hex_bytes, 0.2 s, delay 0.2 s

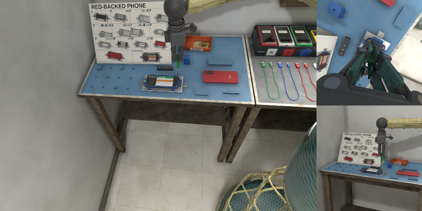R 28 616 709, 1 100 0, 5 0 -100, 6. Base. Camera 1585, -8 81 59, 100 9 0

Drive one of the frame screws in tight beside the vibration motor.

800800800800800800FFF800800800
